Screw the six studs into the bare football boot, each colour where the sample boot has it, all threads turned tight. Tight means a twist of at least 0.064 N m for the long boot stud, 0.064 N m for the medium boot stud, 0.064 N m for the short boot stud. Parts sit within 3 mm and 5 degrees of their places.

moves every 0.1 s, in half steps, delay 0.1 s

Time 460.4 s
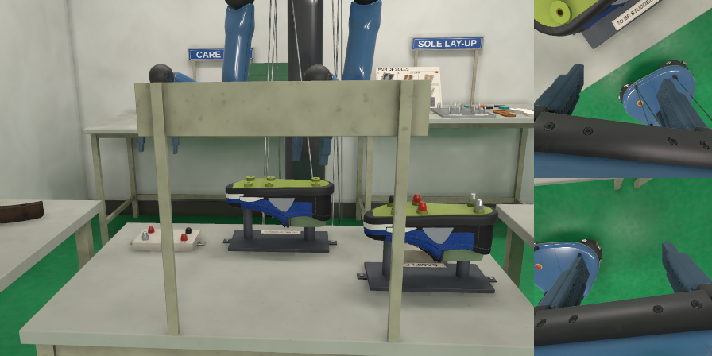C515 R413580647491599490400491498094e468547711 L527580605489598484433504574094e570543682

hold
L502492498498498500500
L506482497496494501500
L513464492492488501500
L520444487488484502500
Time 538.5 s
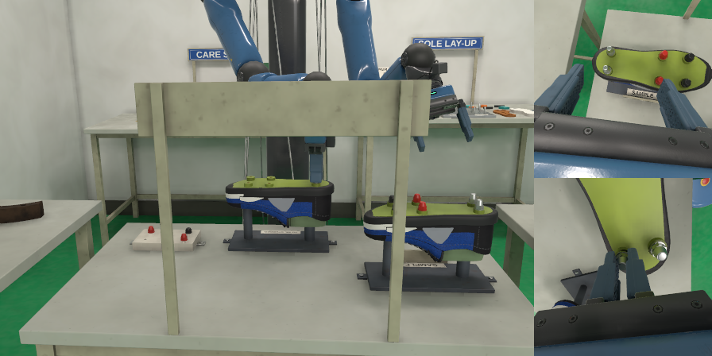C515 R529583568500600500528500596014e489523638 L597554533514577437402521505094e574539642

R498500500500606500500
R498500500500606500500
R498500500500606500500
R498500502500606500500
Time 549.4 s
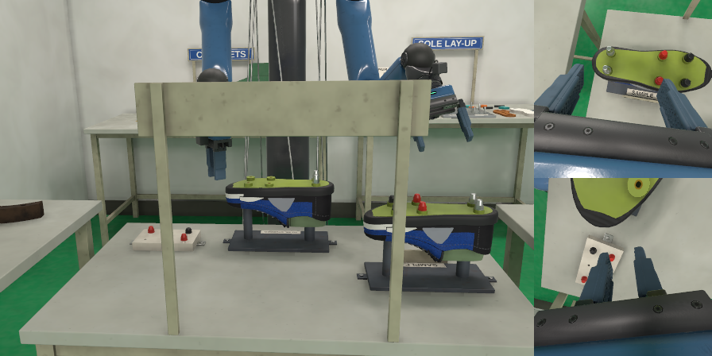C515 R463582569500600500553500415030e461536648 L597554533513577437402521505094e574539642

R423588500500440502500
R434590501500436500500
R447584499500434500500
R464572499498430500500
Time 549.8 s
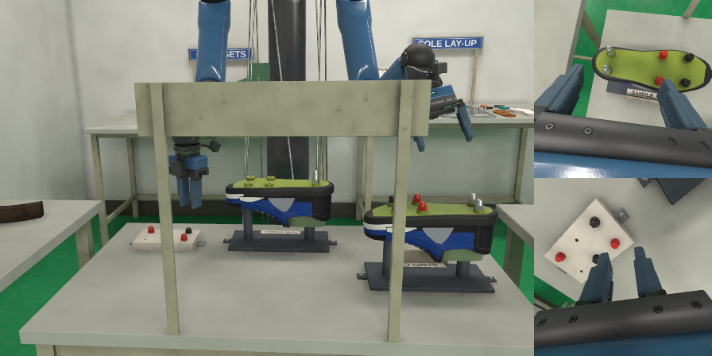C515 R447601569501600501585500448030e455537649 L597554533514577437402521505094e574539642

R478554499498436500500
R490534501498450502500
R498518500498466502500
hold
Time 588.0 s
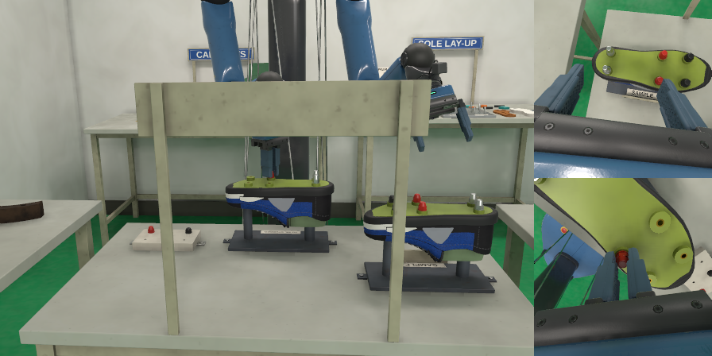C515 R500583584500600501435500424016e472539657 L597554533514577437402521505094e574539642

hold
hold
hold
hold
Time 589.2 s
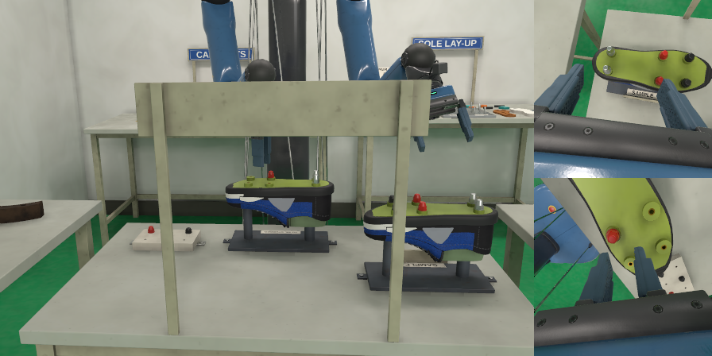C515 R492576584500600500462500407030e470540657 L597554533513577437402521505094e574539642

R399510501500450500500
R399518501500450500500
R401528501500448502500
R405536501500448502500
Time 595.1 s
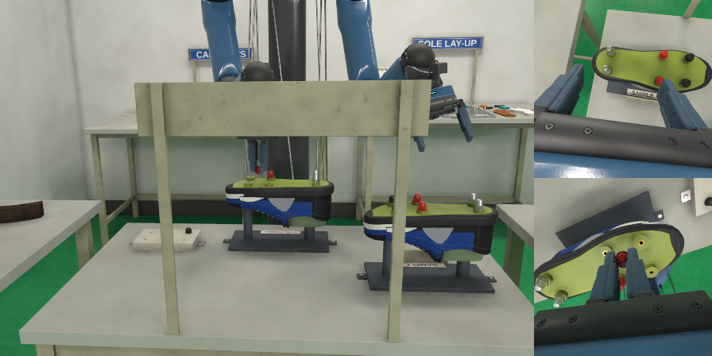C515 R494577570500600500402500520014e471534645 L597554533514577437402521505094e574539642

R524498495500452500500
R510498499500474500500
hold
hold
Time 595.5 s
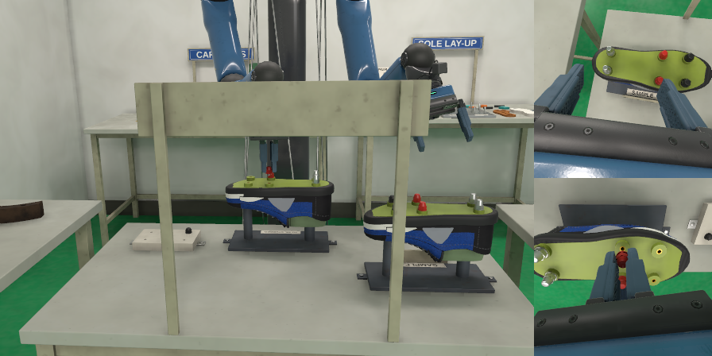C515 R499577569500600500401500488014e474532643 L597554533514577437402521505094e574539642

R500500500
R500502500
R500512500
R500524502
R500524502
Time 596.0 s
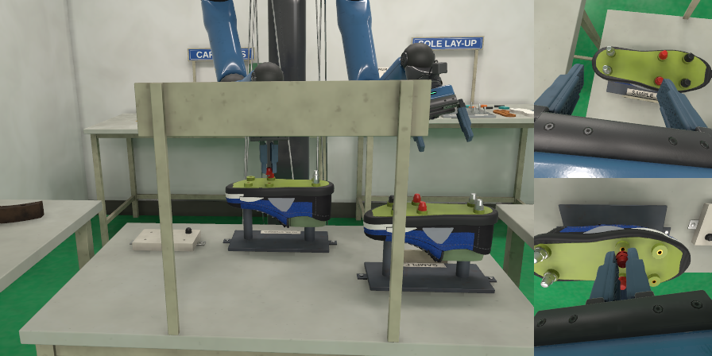C515 R499578569500600500401500489014e474532644 L597554533514577437402521505094e574539642

R500516500
R500510500
R500508500498508500500
R500504500498546500500
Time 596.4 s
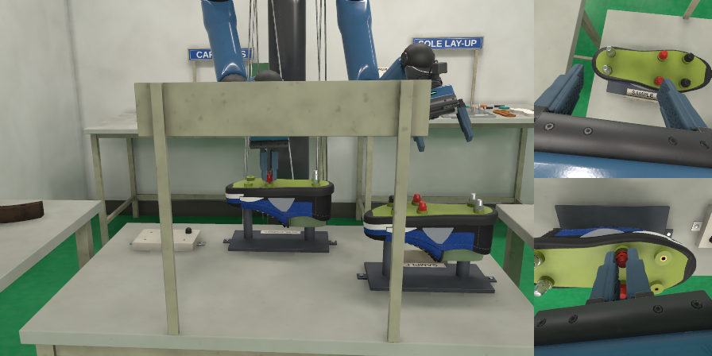C515 R499582569500600500401500489014e474533644 L597554533514577437402521505094e574539642

R500502500500588500500
R500502500500606500500
R500502500500610500500
R500502500500610498500
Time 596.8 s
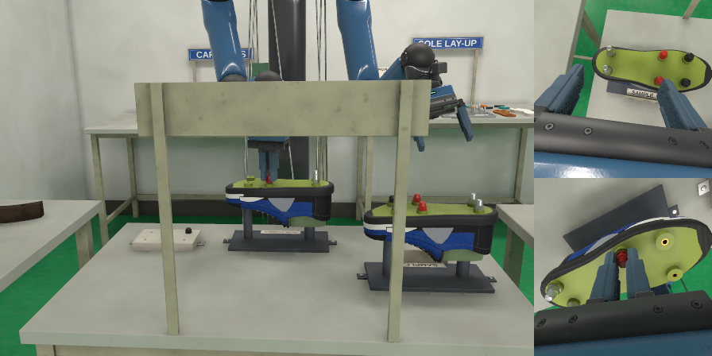C515 R499582569500600500410500543014e474533644 L597554533514577437402521505094e574539642

R500502500500610500500
R500502500500610500500
R500502500500610500500
R500502500500612500500
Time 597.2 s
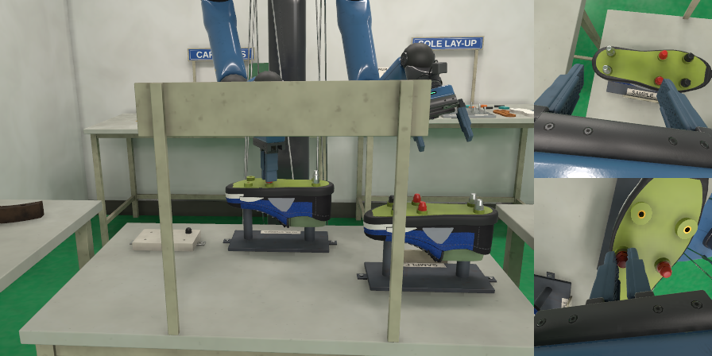C515 R499582569500600500471500596014e474533644 L597554533514577437402521505094e574539642

R500502500500610500500
R500502500500610500500
R500502500500610500500
R500500500500610500500
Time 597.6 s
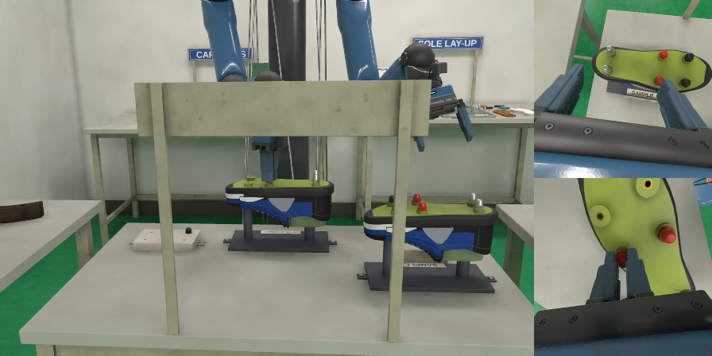C515 R499582569500600500552500585014e474533644 L597554533514577437402521505094e574539642

R500500500500610500500
R500500500500610500500
R500500500500610500500
R500500500500612500500
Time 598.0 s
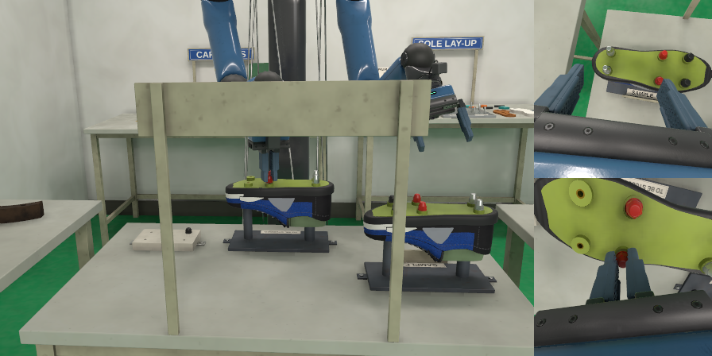C515 R499582569500600500598500519014e474533644 L597554533514577437402521505094e574539642

R500500500500610500500
R500500500500610500500
R500500500498610500500
R500500500498610500500
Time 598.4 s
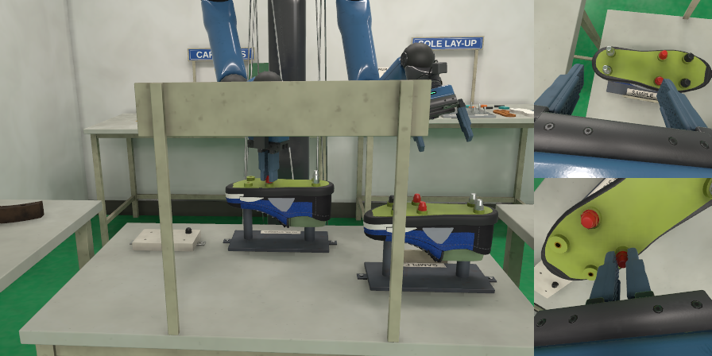C515 R499582569500600500580500440014e474533644 L597554533514577437402521505094e574539642

R500500500500610500500
R500500500500610500500
R500500500500610500500
R500500500500610500500
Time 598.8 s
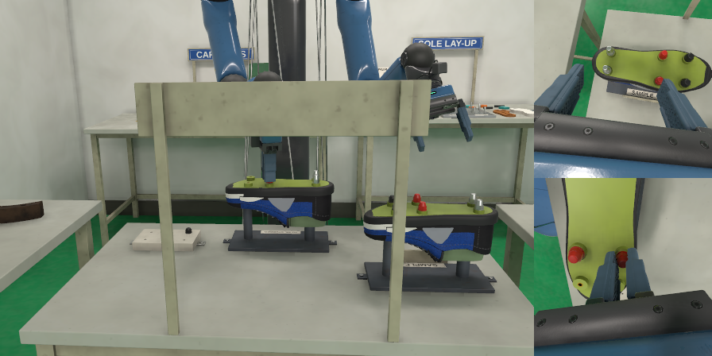C515 R499582569500600500508500400014e474533644 L597554533514577437402521505094e574539642

R500500500498612500500
R500500500498610500500
R500500500500602500500
R500500500500564500500
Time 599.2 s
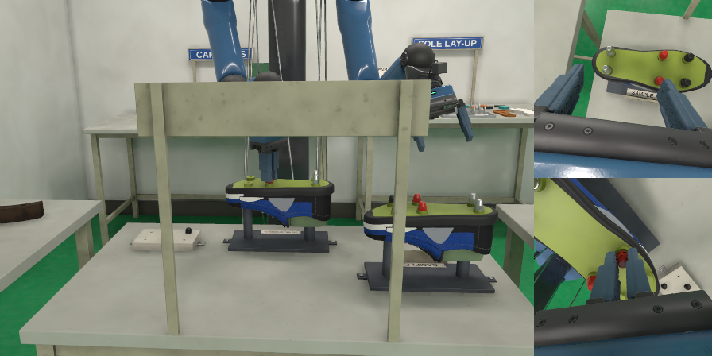C515 R499582569500600500432500427014e474533645 L597554533514577437402521505094e574539642

R500500500500524500500
hold
hold
R500500500500498500511
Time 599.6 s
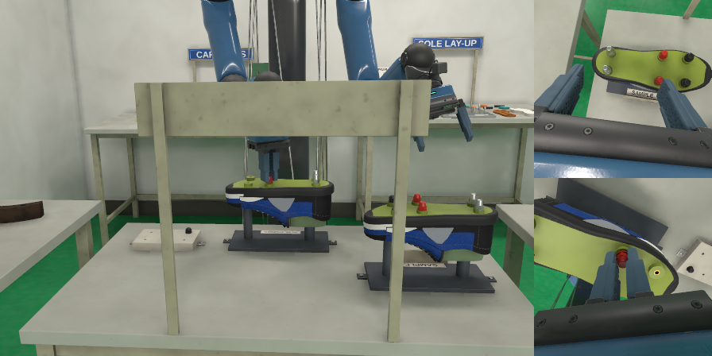C515 R499582569500600500414500450014e474533644 L597554533514577437402521505094e574539642

hold
hold
hold
hold
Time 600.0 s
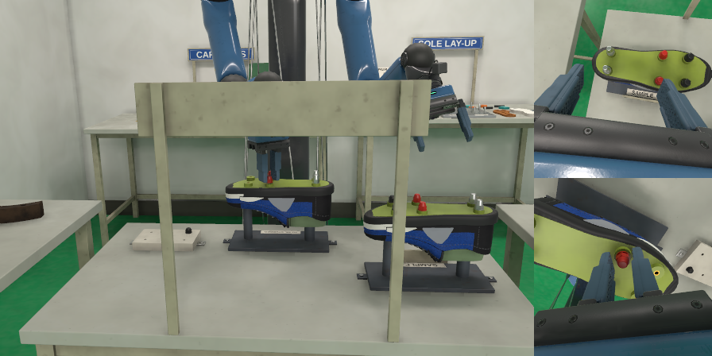C515 R499583569500600500414500449025e474533644 L597554533514577437402521505094e574539642

hold
R500500500500494500500
R500500500500456500500
R500498500500416500500
R500498502500398500500
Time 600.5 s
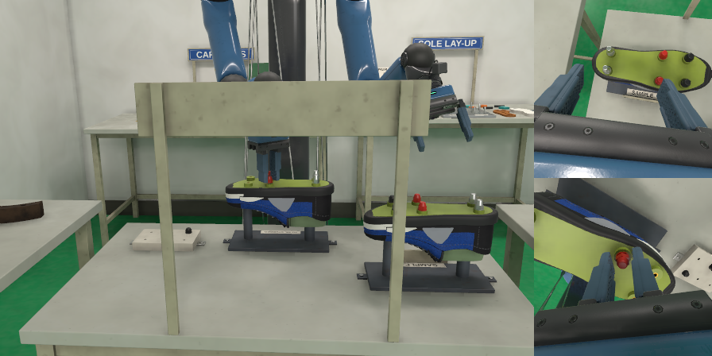C515 R499583569500600500422500438025e474533644 L597554533514577437402521505094e574539642

R500500502500394500500
R500500500500394500500
R500500500500394500500
R500500500500394500500
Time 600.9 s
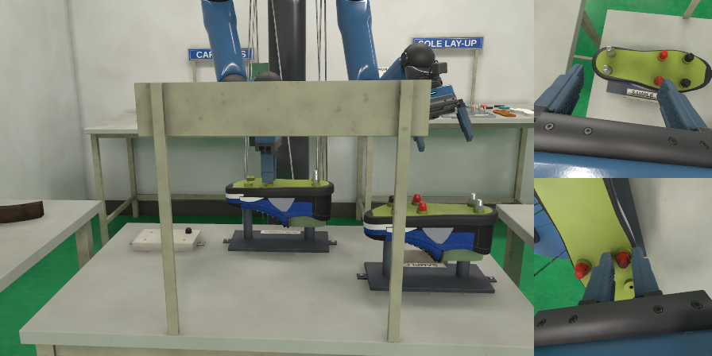C515 R499583569500600500489500401025e474533644 L597554533514577437402521505094e574539642

R500500500500394500500
R500498500500394500500
R500498500500394500500
R500500502500394500500
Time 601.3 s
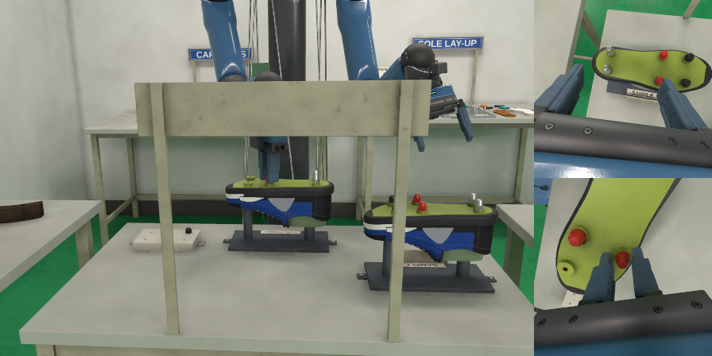C515 R499583569500600500564500423025e474533645 L597554533514577437402521505094e574539642

R500500502500394500500
R500500500500394500500
R500500500500394500500
R500498500500394500500
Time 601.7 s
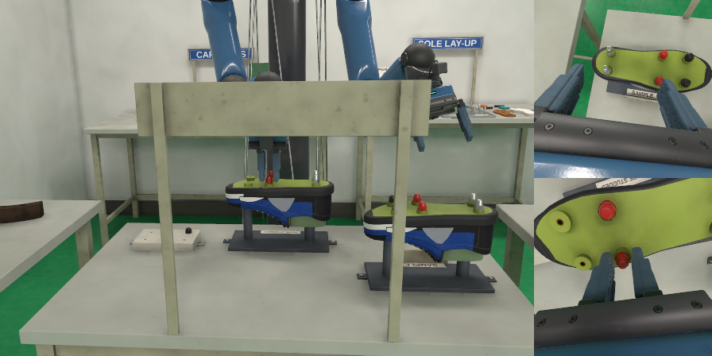C515 R499583569500600500600500494025e474533645 L597554533514577437402521505094e574539642

R498498500500394502500
R498500500500394502500
R500500502500394500500
R502498500500394500500
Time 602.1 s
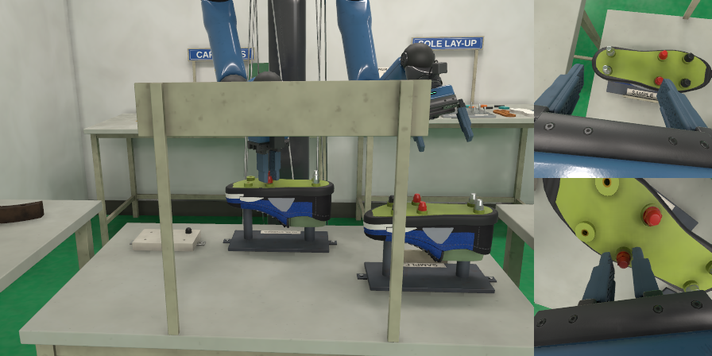C515 R499583569500600500574500568025e474533645 L597554533514577437402521505094e574539642

R500500500500394500500
R500500500500396500500
R500500500500396500500
R500498500500394500500
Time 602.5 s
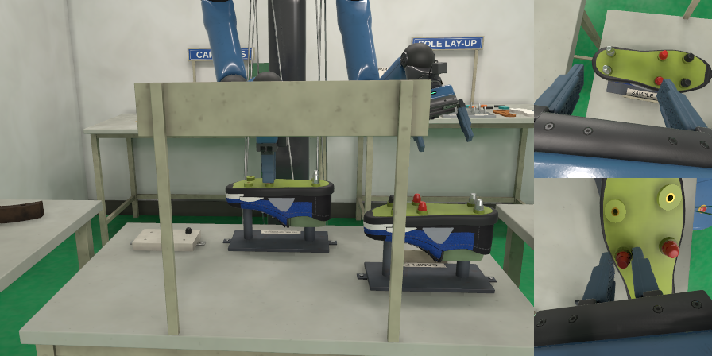C515 R499583569500600500503500600025e474533645 L597554533514577437402521505094e574539642

R500498502500394500500
R500500502500394500500
R500500500500402500500
R500500500500438500500
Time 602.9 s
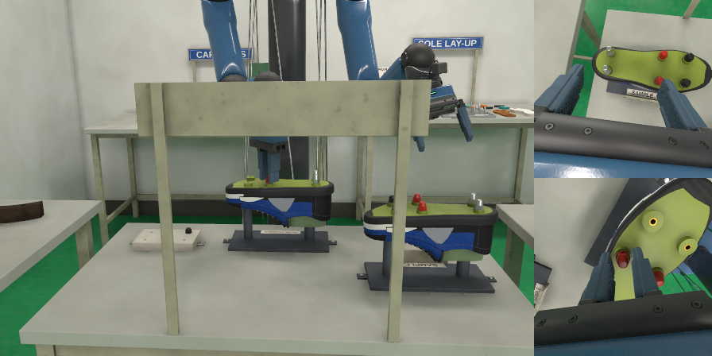C515 R499583569500600500430500571025e474533644 L597554533514577437402521505094e574539642

hold
hold
R500498500498500500500
hold
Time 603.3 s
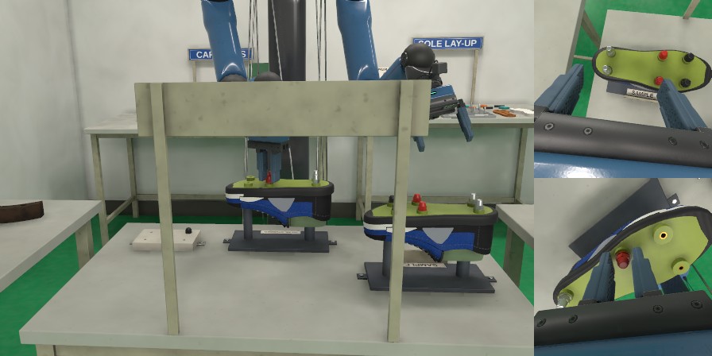C515 R499583569500600500413500550025e474533644 L597554533514577437402521505094e574539642

R500500500500500500500
hold
hold
R500498500500500500484
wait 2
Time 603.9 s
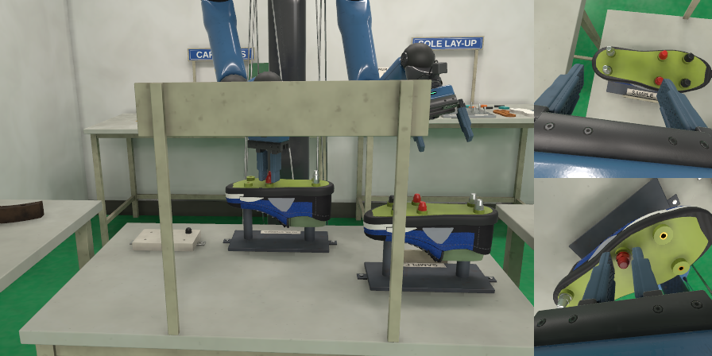C515 R499583569500600500413500549025e474533644 L597554533514577437402521505094e574539642

hold
hold
hold
R500500502500508500500
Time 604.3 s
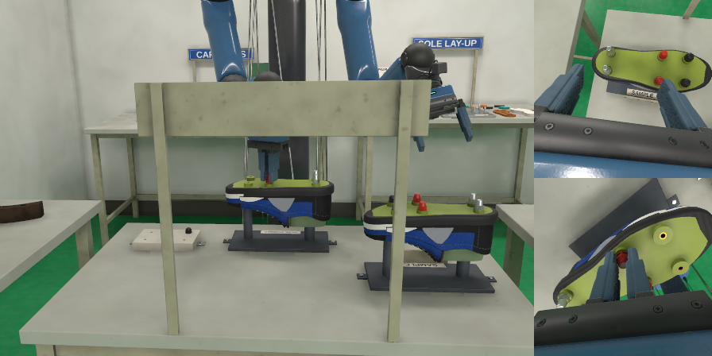C515 R499583569500600500413500549015e474533644 L597554533514577437402521505094e574539642

R500500502500544500494
R500500502500584500500
R500500502500602500500
R500500502500606500500
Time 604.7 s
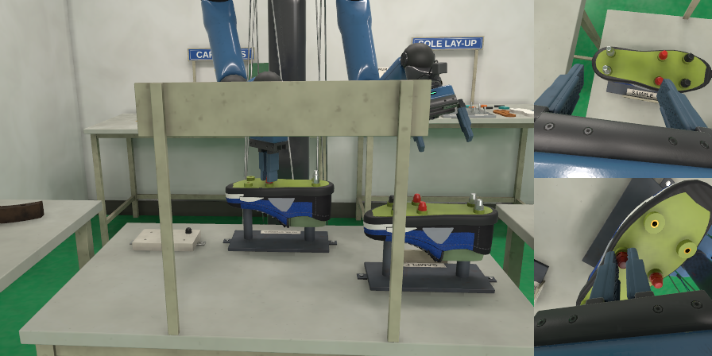C515 R499583569500600500441500581014e474533645 L597554533514577437402521505094e574539642

R500500500500606500500
R500500500500606500500
R500500500500606500500
R500500500500606500500
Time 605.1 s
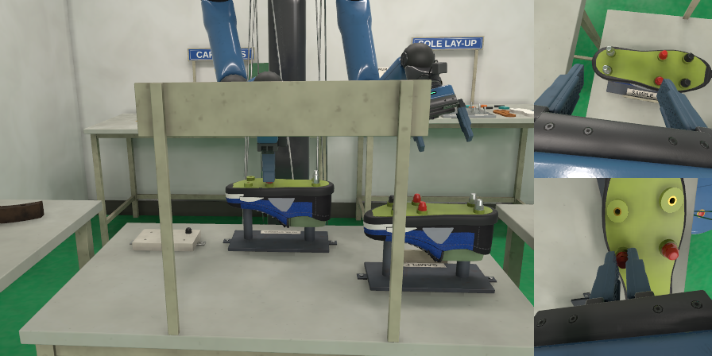C515 R499583569500600500518500598014e474533644 L597554533514577437402521505094e574539642

R500500500500606500500
R500500500500606500500
R500500500500606500500
R500500500500606500500
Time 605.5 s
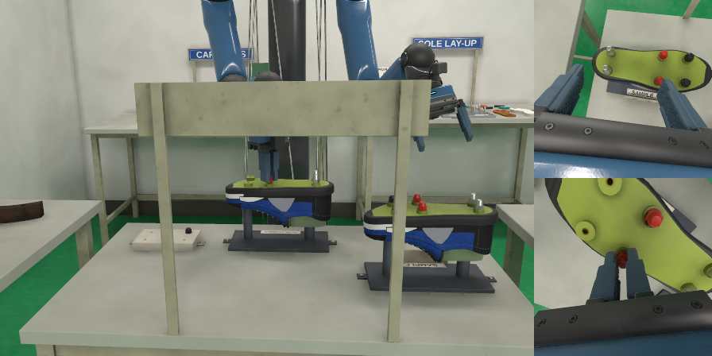C515 R499583569500600500583500555014e474533644 L597554533514577437402521505094e574539642

R500500500500606500500
R500500500500606500500
R500500500498606500500
R500500500498606500500
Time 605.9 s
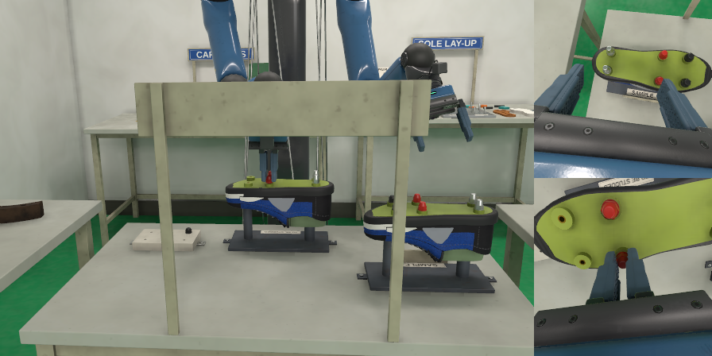C515 R499583569500600501598500478014e474533644 L597554533514577437402521505094e574539642

R500500500500606500500
R498500500500606500500
R498500500500606500500
R498500500500606500500
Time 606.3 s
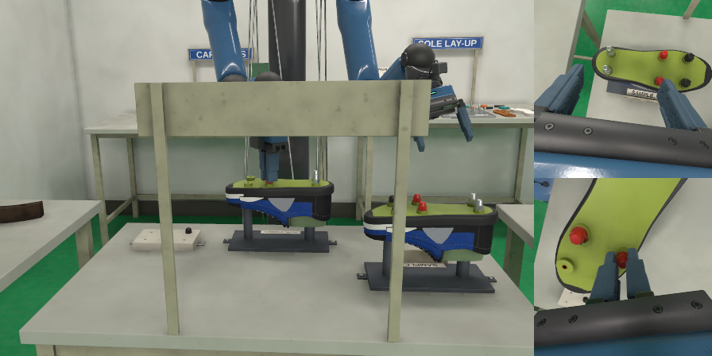C515 R499583569500600500552500414014e474533644 L597554533514577437402521505094e574539642

R498500500498606500500
R498500500498606500500
R498500500500606500500
R498500500500606500500
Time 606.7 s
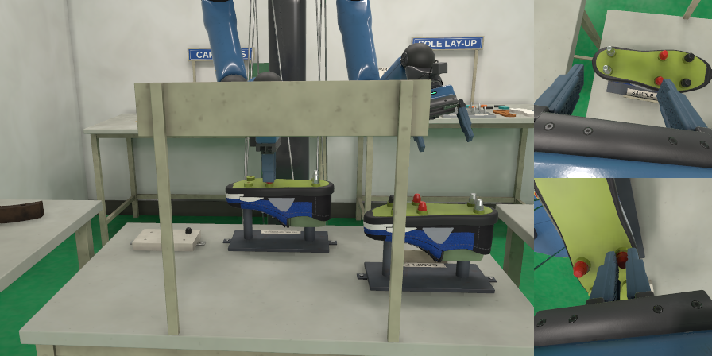C515 R499583569500600500474500403014e474533645 L597554533514577437402521505094e574539642

R498500502500606500500
R498502502500600500500
R498500502500562500500
hold
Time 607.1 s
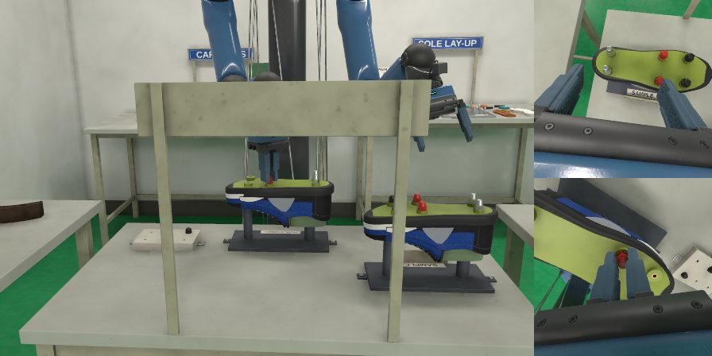C515 R499583569500600500416500446014e474533645 L597554533514577437402521505094e574539642

hold
hold
R498500502500500502511
hold
hold
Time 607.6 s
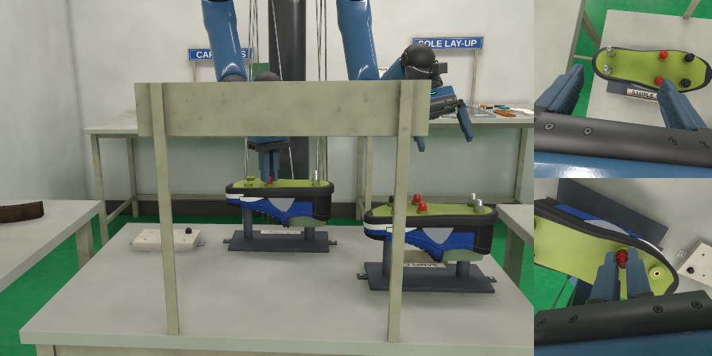C515 R499583569500600500413500450014e474533645 L597554533514577437402521505094e574539642

hold
R500500500
hold
R502500500500474500500
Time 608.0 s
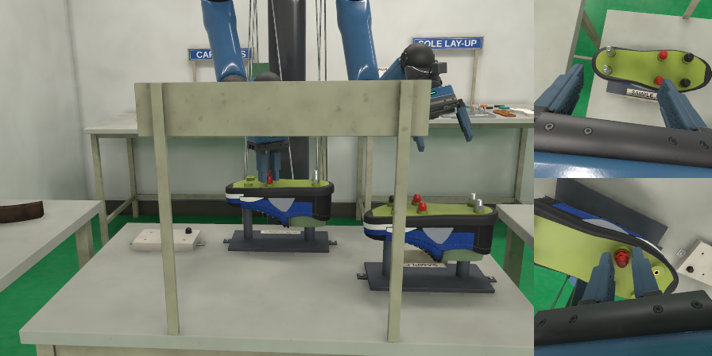C515 R499583569500600500413500450025e474533645 L597554533514577437402521505094e574539642

R502498500500432500500
R500498500500404500500
R498498500500396500500
R498500500500394500500
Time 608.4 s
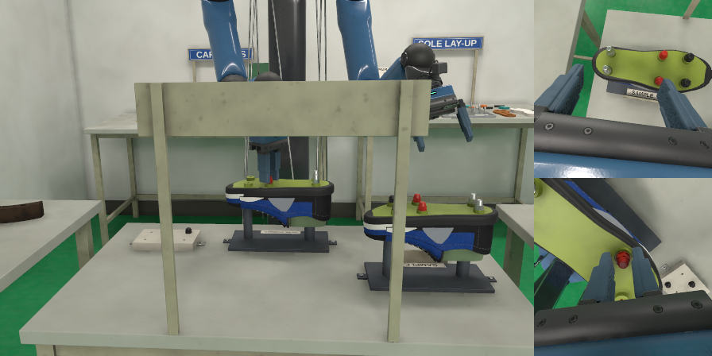C515 R499583569500600500443500418025e474533645 L597554533514577437402521505094e574539642

R500500502500394500500
R500500502502394500500
R500500500502394500500
R500498500500394500500
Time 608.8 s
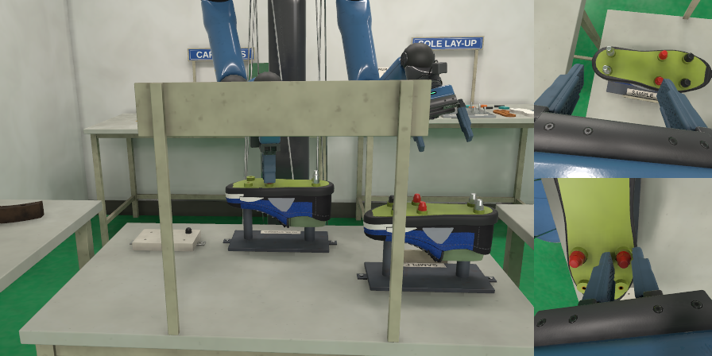C515 R499583569500600500520500402025e474533645 L597554533514577437402521505094e574539642

R500498500500394500500
R500500500500394500500
R500500500500394500500
R500500502500396500500
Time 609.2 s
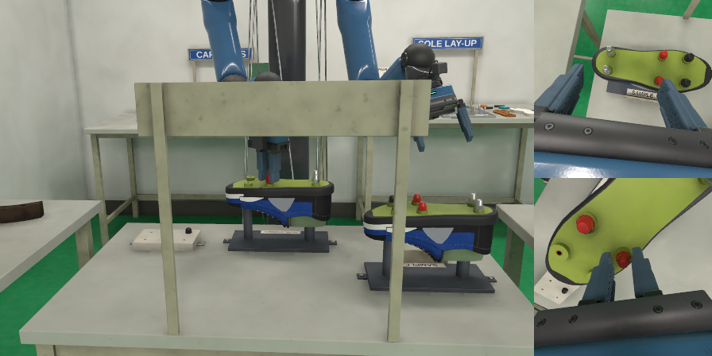C515 R499583569500600500584500446025e474533645 L597554533514577437402521505094e574539642

R500498502500394500500
R500498500500394500500
R500500500500394500500
R500500500500394500500
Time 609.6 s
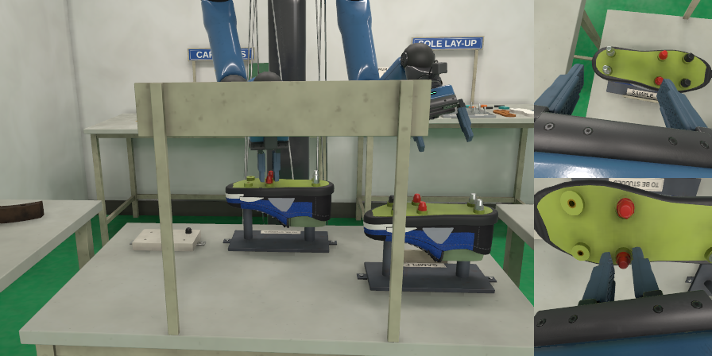C515 R499583569500600500597500524025e474533645 L597554533514577437402521505094e574539642

R500500500500394500500
R500500500500394500500
R500500500500394500500
R500498500500394500500
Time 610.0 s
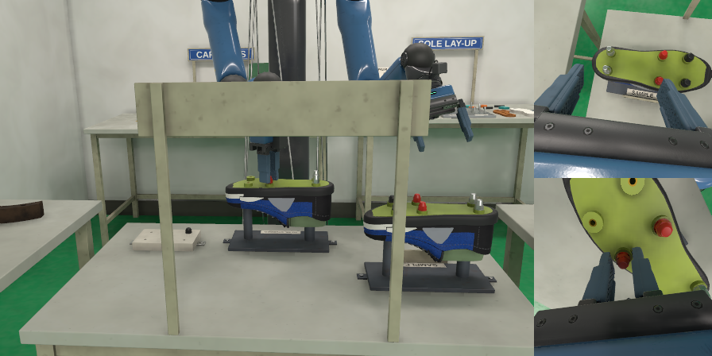C515 R499583569500600500550500586025e474533645 L597554533514577437402521505094e574539642

R500498500500396500500
R500500502500394500500
R500500502500394500500
R500500500500394500500
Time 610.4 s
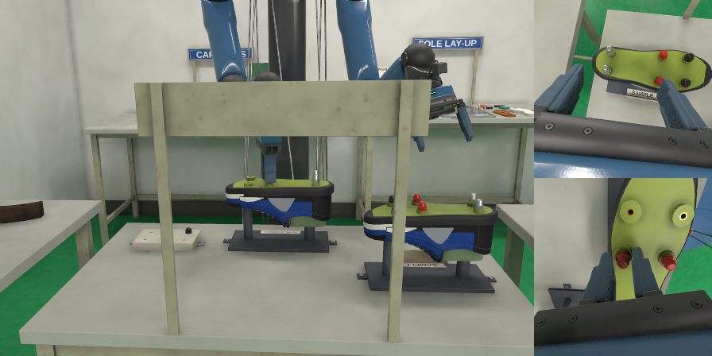C515 R499583569500600500473500596025e474533644 L597554533514577437402521505094e574539642

R500498500498394500500
R500498500498418500500
R500500500500462500500
R500500500500490500500
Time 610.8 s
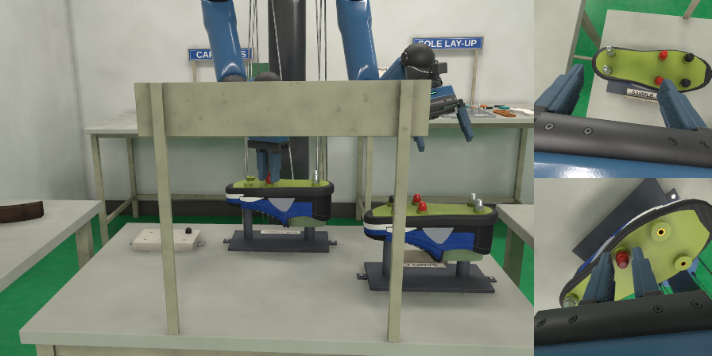C515 R499583569500600500415500553025e474533645 L597554533514577437402521505094e574539642

hold
hold
R500500502500502500484
hold
hold
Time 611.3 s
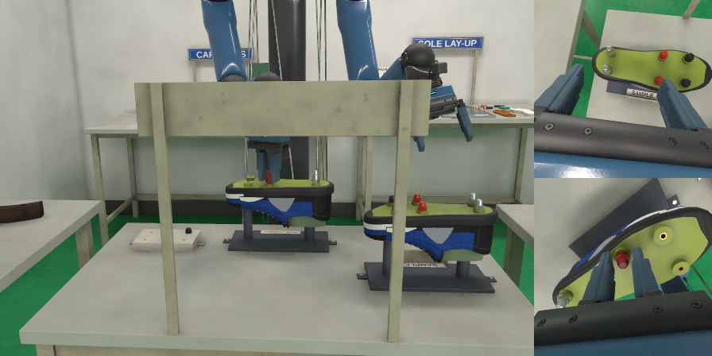C515 R499583569500600500413500549025e474533645 L597554533514577437402521505094e574539642

R500498500
hold
hold
R498498500500524500494
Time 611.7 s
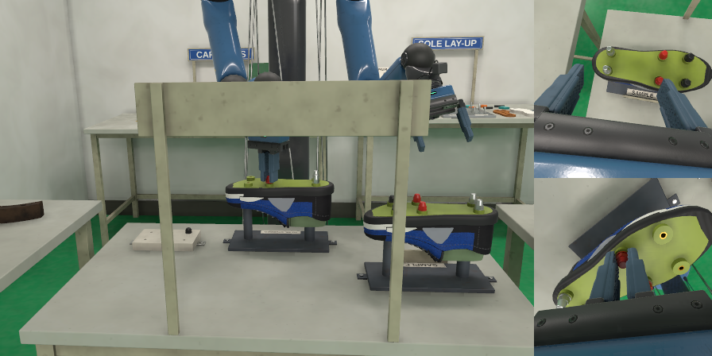C515 R499583569500600500413500550015e474533645 L597554533514577437402521505094e574539642

R498498500500566500500
R498498500500596500500
R498498500500604500500
R498498500500606500500
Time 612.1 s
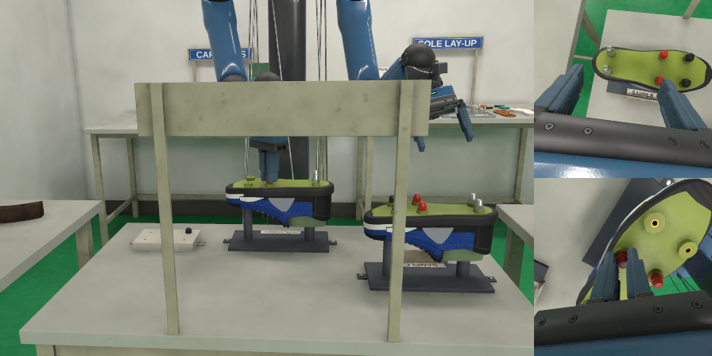C515 R499583569500600500442500581014e474533645 L597554533514577437402521505094e574539642

R498498500500606500500
R498498502500606500500
R498500502500606500500
R498500502500606500500
